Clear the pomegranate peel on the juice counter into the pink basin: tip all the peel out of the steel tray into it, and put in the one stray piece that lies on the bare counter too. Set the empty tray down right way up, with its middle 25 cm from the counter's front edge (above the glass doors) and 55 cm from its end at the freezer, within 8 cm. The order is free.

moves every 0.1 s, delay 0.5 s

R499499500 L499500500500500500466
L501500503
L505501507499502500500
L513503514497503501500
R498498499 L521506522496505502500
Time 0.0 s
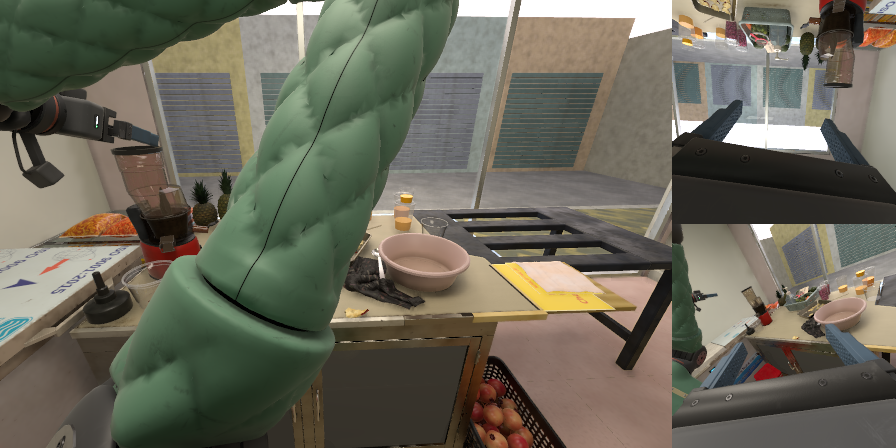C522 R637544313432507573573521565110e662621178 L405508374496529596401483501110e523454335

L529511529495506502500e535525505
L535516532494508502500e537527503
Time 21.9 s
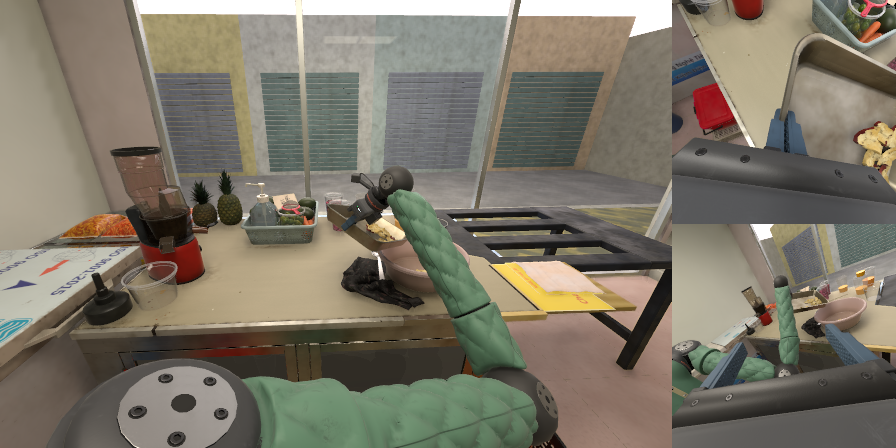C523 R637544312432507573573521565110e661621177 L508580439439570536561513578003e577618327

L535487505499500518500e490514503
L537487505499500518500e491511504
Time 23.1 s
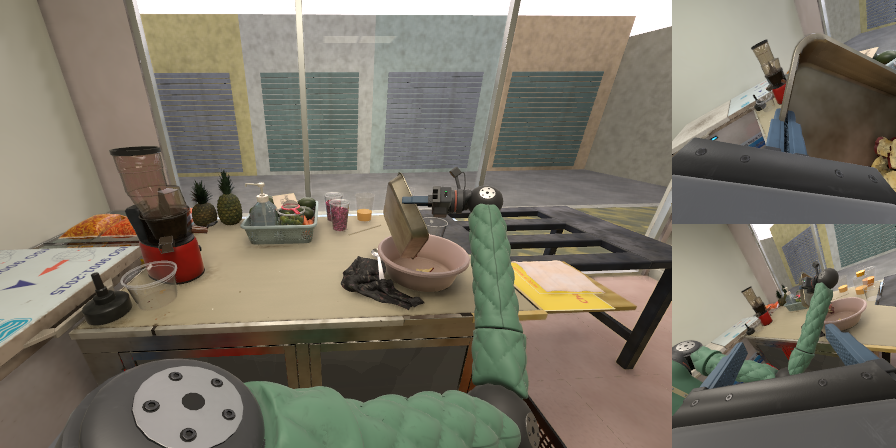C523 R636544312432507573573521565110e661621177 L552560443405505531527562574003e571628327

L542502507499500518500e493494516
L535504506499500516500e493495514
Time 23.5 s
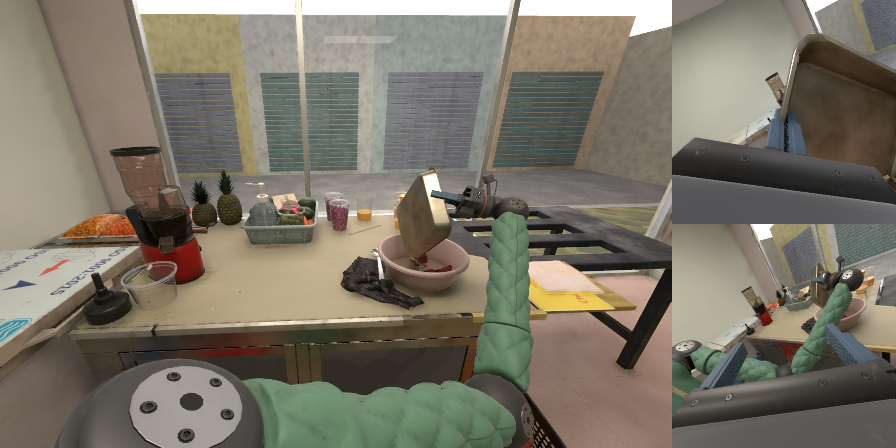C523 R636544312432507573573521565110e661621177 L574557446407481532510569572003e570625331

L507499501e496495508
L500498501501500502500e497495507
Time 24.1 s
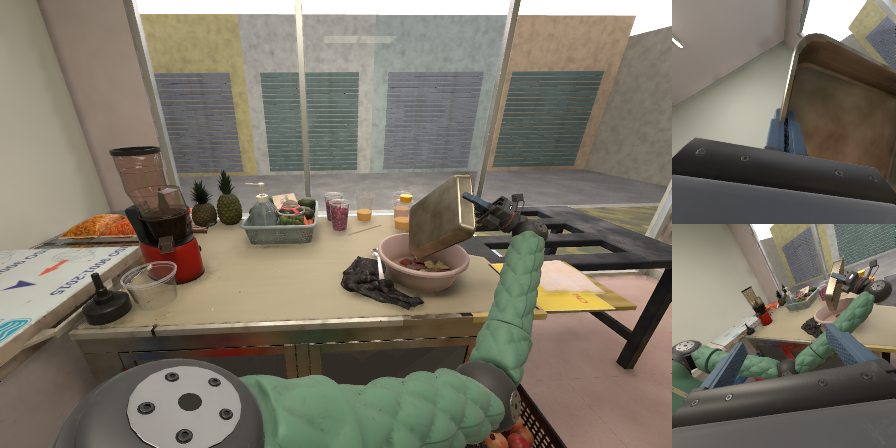C523 R636544312432507573573521565110e661621177 L598559449417455533488572568003e568624337

L498495500
L497489499502500500500
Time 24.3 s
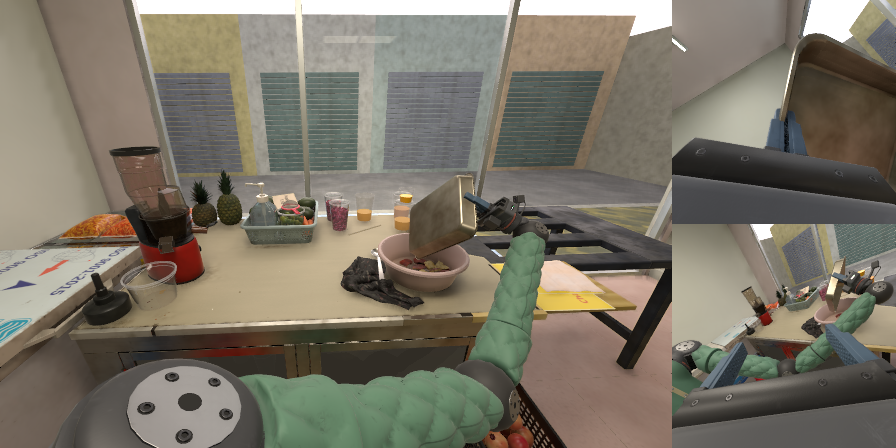C523 R636544312432507573573521565110e661621177 L598559450418454533487572568003e568624337

L495483499503499497500
L493478498505498493500
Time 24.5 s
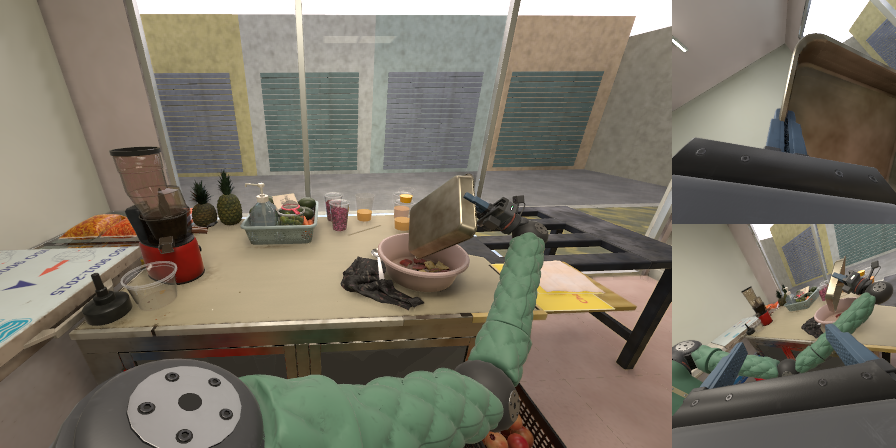C523 R636544312432507573573521565110e661621177 L598560450418454533487572568003e568624337

L489477496507497489500
L484479495509496487500
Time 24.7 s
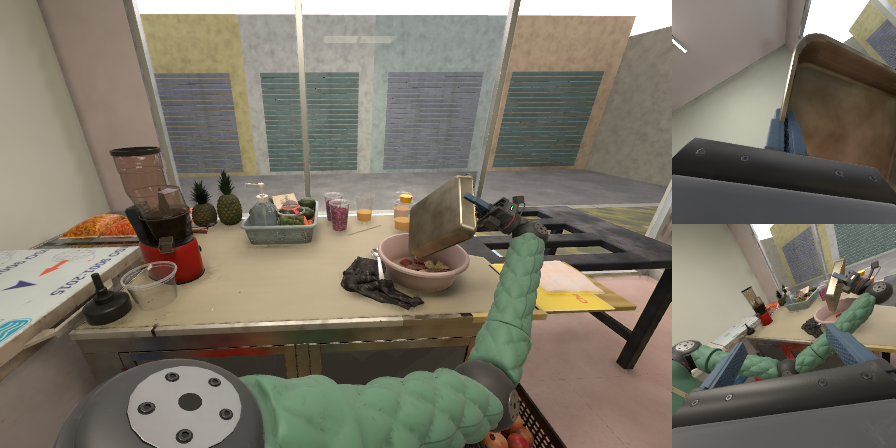C523 R636544312432507573573521565110e661621177 L598560450418453533487572568003e568624337

L477482494510496485500
L470486494510496484500
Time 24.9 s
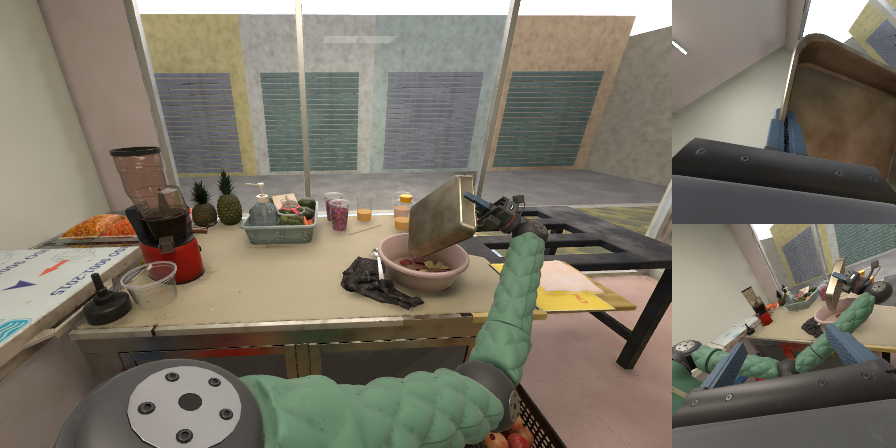C523 R636544312432507573573521565110e661621177 L598558449418453533487572568003e568624337

L465493494509496484500e506485501
L459497493510495484500e506489497
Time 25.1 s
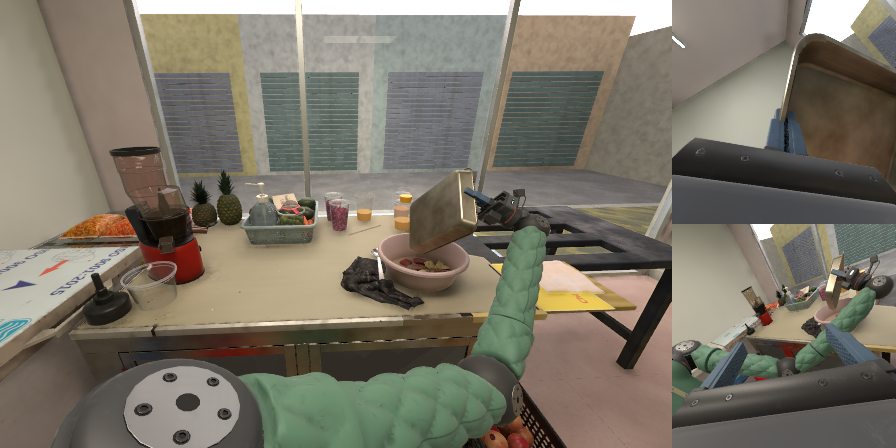C523 R636544312432507573573521565110e661621177 L597553449414458530490571570003e570618339

L455503493510496485500e502499497
L448509493509496485500e498507500
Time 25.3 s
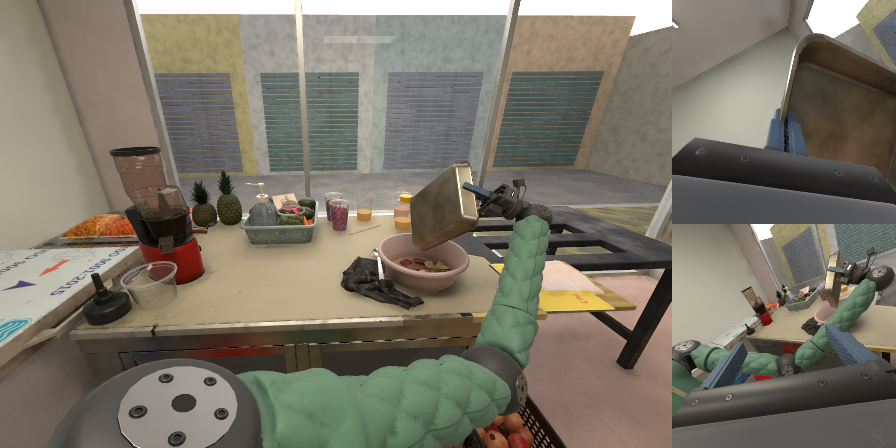C523 R636544312432507573573521565110e661621177 L594550448411464527494568573003e571615340

L446513494509496485500e495511501
L445514494508496486500e494512501
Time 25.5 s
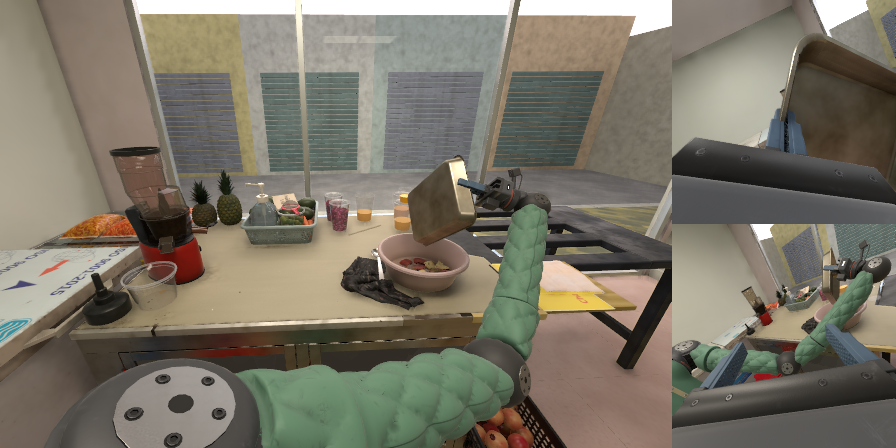C523 R636544312432507573573521565110e661621177 L587548447405476521501562578003e573611340

L446514494508497487500e493513501
L446514494508497488500e492514502
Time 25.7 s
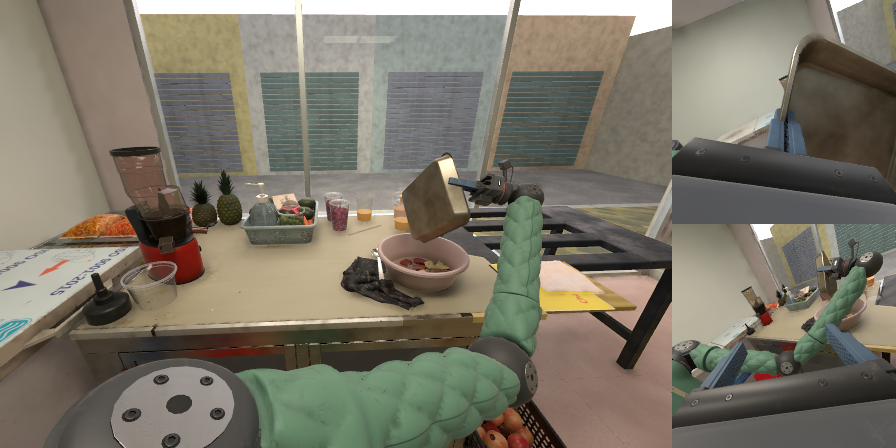C523 R636544312432507573573521565110e661621177 L581547446403483517504558581003e574610338

L445512494508496488500e493511503
L445513494508496488500e493510504
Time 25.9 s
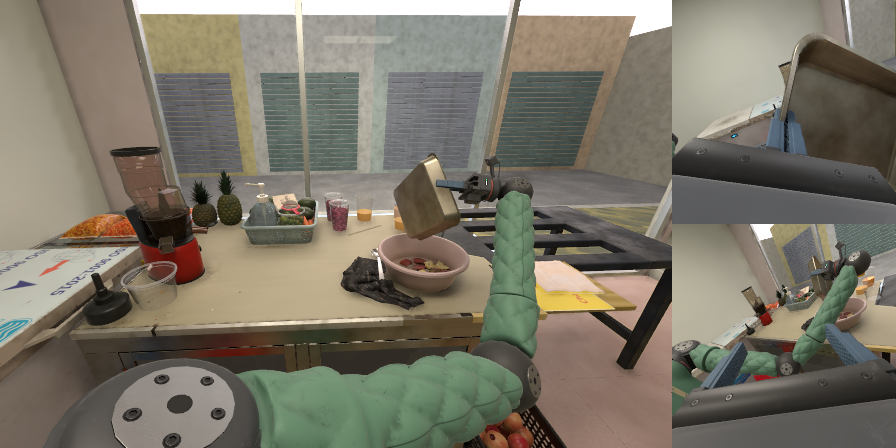C523 R636544312432507573573521565110e661621177 L568550444401496513509551585003e574613337

L446514494508497488500e493509504
L446515494508497488500e493509504
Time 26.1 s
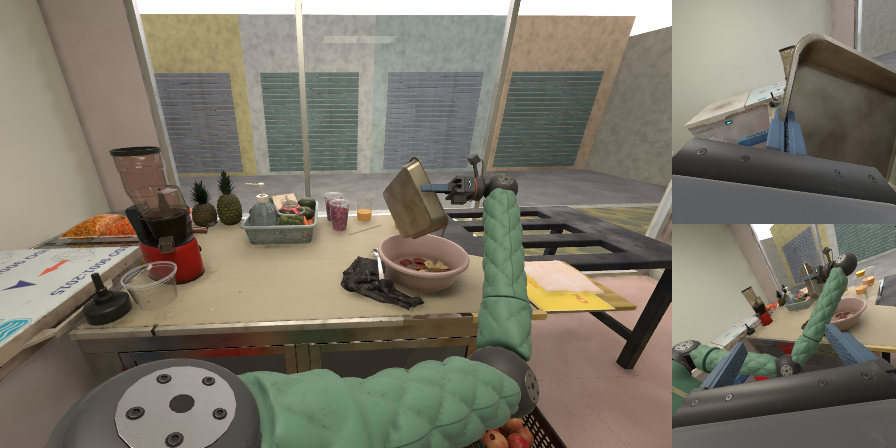C523 R636544312432507573573521565110e661621177 L557554442401506510512546588003e573616336

L446515494508497488500e493507505
L447517495508497488500e492507506
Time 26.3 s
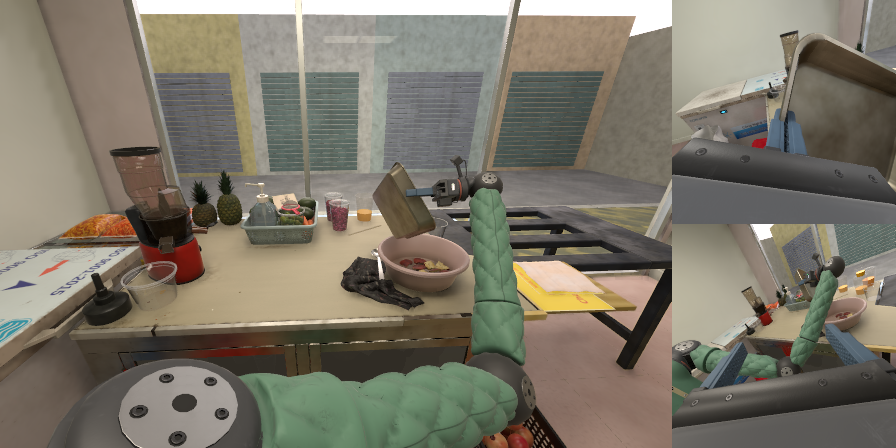C523 R636544312432507573573521565110e661621177 L546557441401514509514540591003e572619336

L448518495508497488500e492507507
L448521495507496488500e492507508
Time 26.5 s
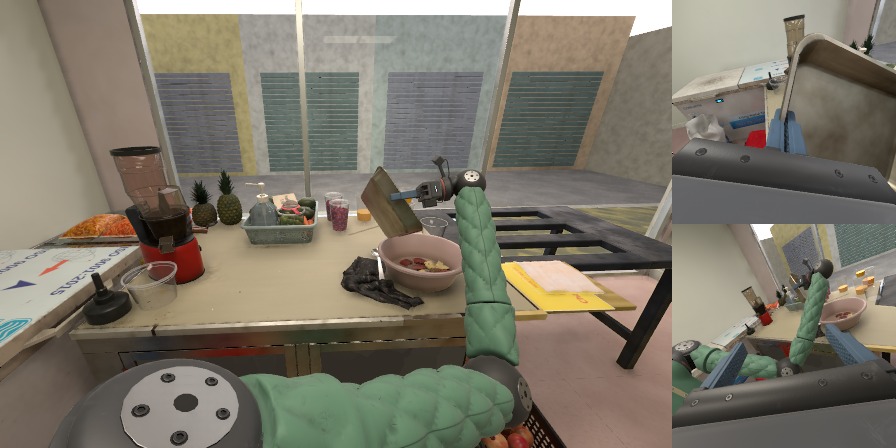C523 R636544312432507573573521565110e661621177 L537559440402521507514536592003e571620336

L450522495507496488500e491507508
L451523495508497488500e491507507
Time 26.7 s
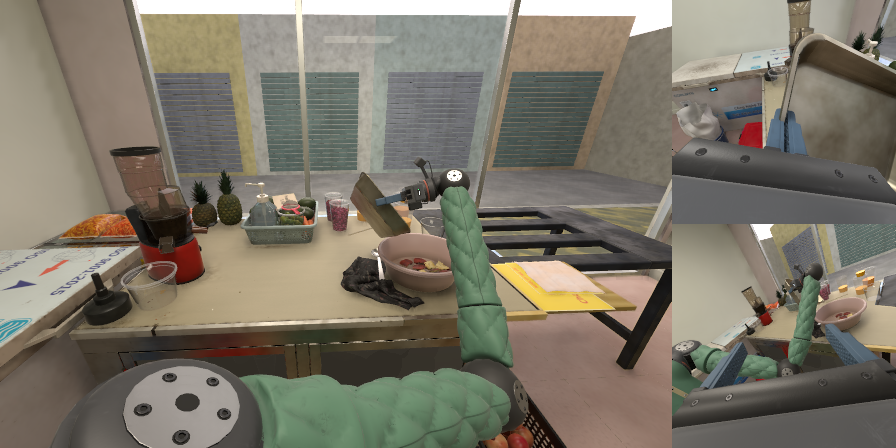C523 R636544312432507573573521565110e661621177 L527562439404529506515530594003e570622336

L451525495508497488500e491507506
L452527495508497489500e491507506
